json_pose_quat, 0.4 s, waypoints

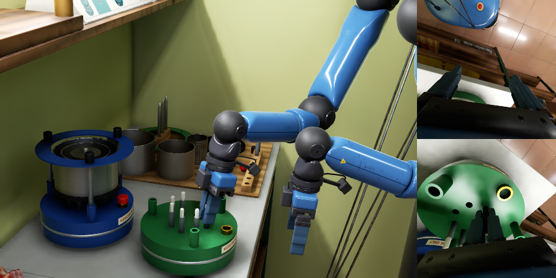R 485 186 104, 17 11 -98, -54 84 0, 12. L 281 235 100, 6 0 -100, 0 100 0, 94. Base. Camera 429 1271 719, 5 -93 -36, -100 -8 5
{"right": {"position": [0.485, 0.186, 0.104], "rotation": [0.100, -0.277, 0.955, 0.030], "gripper": 0.012}, "left": {"position": [0.281, 0.235, 0.100], "rotation": [0.029, 0.002, 1.000, 0.001], "gripper": 0.094}, "base": [0.000, 0.000, 0.000]}

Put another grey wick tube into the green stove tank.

{"right": {"gripper": 0.027}}
